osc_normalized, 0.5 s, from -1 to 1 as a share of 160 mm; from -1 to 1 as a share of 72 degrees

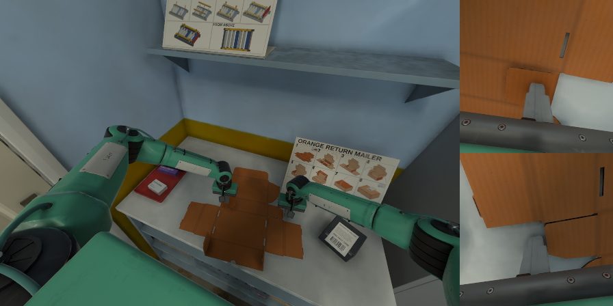R 622 -39 12, 0 0 -100, -18 98 0, 0. L 570 247 19, 2 -8 -100, -18 98 -8, 0. Base. Camera 131 35 766, 68 30 -66, 41 -91 0

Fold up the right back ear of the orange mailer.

[-0.007, 0.051, 0.052, 0.034, 0.004, -0.003, 1.00, 0.000, 0.000, 0.000, 0.000, 0.000, 0.000, 1.00, 0.000, -0.001, -0.001]
